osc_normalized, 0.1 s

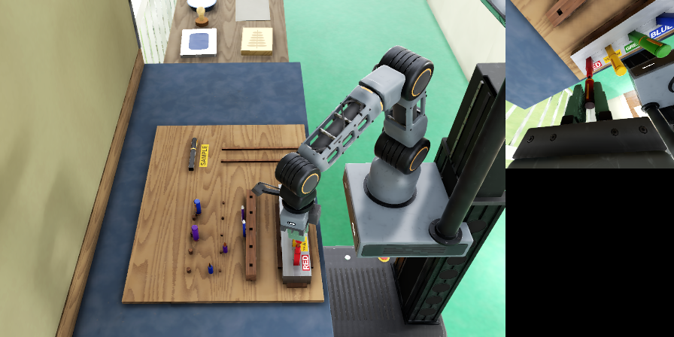R 367 290 186, -6 3 -100, -36 -93 -1, 16. Base. Camera 466 934 1088, 0 -68 -73, -100 0 -1

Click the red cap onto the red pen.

[0.006, 0.001, -0.039, 0.012, 0.025, 0.000, 1.00, 0.000, 0.000, 0.000]
